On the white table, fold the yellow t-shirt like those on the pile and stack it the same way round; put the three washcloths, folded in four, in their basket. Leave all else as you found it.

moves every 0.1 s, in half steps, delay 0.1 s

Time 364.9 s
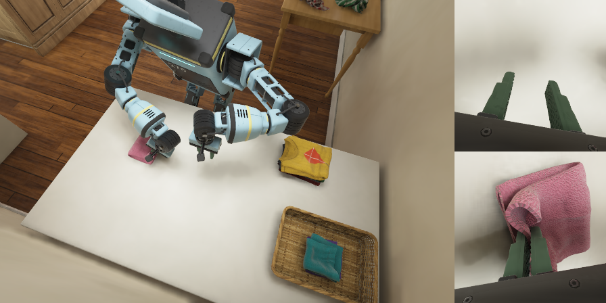C562 R418736377449584520422445531004e396663418 L485700358500600499406500533040e560651374

R502498499499500498505
R502496499500500497506
R504498499499500496500e500488497
R504498499497500497508e494492500
R504496499497500497500e494496500
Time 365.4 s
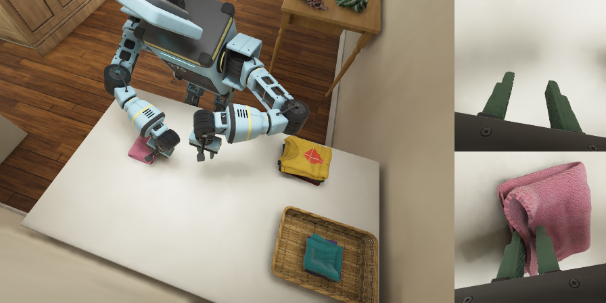C562 R418736377451585520421447531014e395662418 L485700358500600499406500533040e560651373

R504496499499500496504
R504498499499500496500
R504500499499500496505
R506498498499500496500
R506498498499500496500
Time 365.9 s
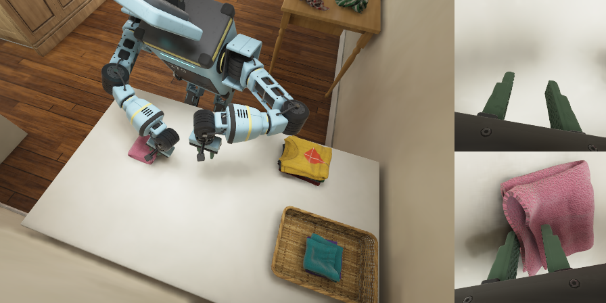C562 R420735377454587518419451532028e394661418 L485700358500600499406500533040e560652373

R512498495498500494500
R520500493498500494500
R528500492496500493500
R528500492498500491500
R525498492497500490500
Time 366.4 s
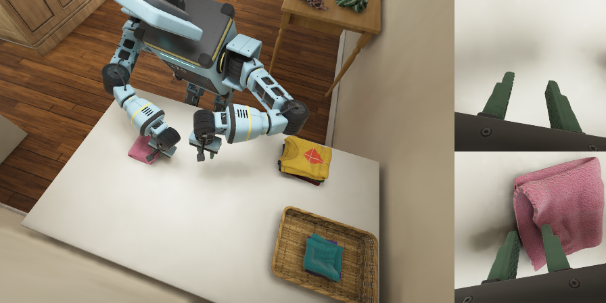C562 R425735375460590516416457533028e395662418 L485700358500600500406500533040e560652373

R520498493497500490500
R516494494495500491500
R512490495495500491500
R509482498497500490500
R506474500497500490500
